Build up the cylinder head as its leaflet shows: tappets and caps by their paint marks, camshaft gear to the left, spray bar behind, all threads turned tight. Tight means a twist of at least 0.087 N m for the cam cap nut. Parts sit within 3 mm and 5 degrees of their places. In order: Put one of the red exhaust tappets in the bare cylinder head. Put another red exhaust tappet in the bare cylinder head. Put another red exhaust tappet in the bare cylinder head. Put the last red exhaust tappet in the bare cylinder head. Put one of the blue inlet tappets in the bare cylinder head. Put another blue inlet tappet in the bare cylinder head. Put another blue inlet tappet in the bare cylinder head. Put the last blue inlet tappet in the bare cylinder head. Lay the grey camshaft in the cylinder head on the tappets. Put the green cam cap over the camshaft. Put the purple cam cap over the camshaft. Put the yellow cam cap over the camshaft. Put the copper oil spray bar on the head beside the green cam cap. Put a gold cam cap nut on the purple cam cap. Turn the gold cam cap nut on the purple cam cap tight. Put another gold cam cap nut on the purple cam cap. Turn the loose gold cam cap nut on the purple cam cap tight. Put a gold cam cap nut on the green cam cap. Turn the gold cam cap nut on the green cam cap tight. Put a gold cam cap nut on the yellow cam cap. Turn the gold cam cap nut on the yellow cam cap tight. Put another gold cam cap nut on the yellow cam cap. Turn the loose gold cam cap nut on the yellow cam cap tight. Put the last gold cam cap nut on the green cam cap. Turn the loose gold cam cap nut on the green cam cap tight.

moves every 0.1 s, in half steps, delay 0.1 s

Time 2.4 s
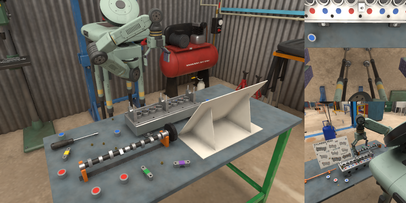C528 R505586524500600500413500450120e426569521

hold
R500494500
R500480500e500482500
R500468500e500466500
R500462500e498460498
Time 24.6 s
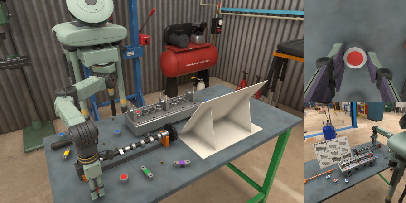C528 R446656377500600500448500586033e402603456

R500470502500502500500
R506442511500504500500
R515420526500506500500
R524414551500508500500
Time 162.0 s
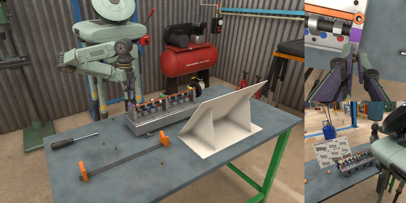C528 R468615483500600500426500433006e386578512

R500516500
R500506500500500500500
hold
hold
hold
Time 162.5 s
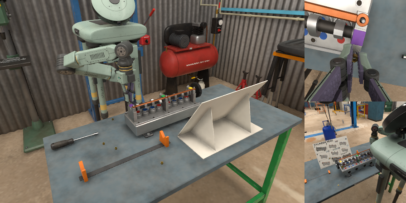C528 R468618483500600500427500432006e385580511

R502502500
R502504500
R500508500
R500508500
R500508500
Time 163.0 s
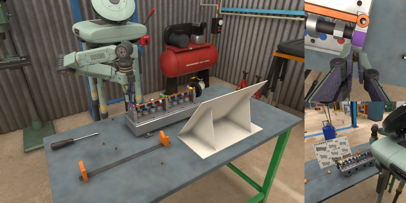C528 R468619483500600500427500432006e385580511

R500506500
R500506500
R500506500
hold
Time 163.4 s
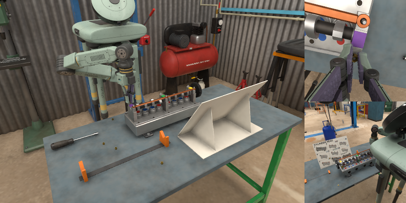C528 R468620483500600500427500432006e385581511

hold
R500504500500528500500e501478516
R502504500500560500500e502468522
R502504500500592500500e501478516
R502504500500610500500e501496504
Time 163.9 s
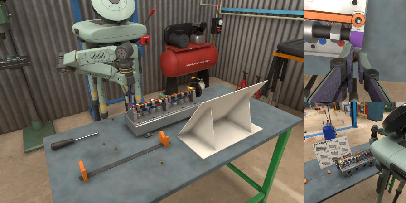C528 R468620483500600500415500448006e385578513

R502504500500618500500e500504498
R502504500500620500500e499508494
R502504500500622498500e497510494
R502504500500620498500e497508496
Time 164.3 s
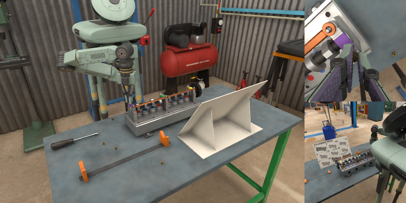C528 R468620483500600500403499525006e385577514

R502504500500620500500e499494504
R502504500500620500500e501492506
R502504500498622500500e500498502
R502504500498620500500e499506496
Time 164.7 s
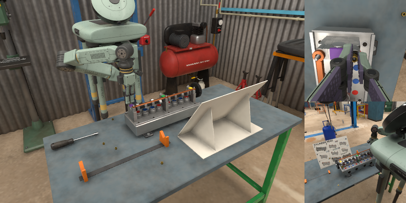C528 R468620483500600501456499590006e385577514

R502504500498620500500e499508494
R502504498500622498500e501506496
R502504498500624498500e501506496
R502504498500620500500e500502498
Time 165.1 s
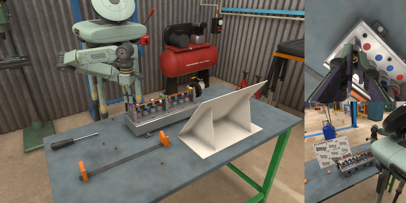C528 R468620483500600500539500592006e385577513

R502504498500620500500e502500498
R502504498498620500500e500500500
R502504498498622500500e500500500
R502504498500620500500e500500500
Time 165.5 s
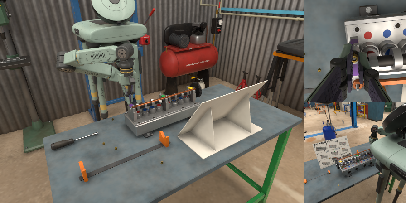C528 R469620483500600500595500531006e386577513

R500504498500622500500e500502498
R500504498500622500500e500502498
R500504498500620500500e500502500
R500504498500618500500e498504500
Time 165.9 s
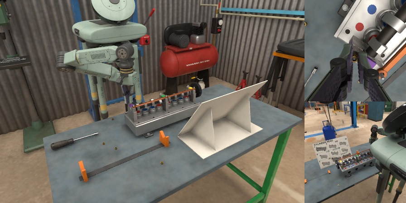C528 R468620483500600500585500448006e386577513

R500504498498600500500e498502500
R500504500498578500500e498504498
R500504500500546500500
hold
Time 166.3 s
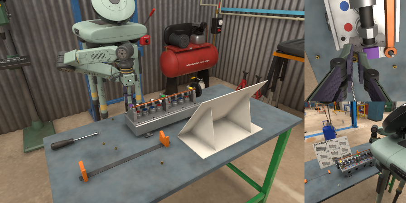C528 R468620483500600500530500405006e386577513

R502504500500504500500
hold
hold
R500500500
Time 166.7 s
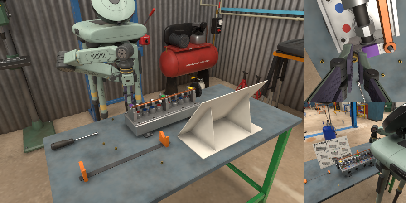C528 R468620483500600500522500402006e386577513

hold
hold
hold
R500500500500500500508
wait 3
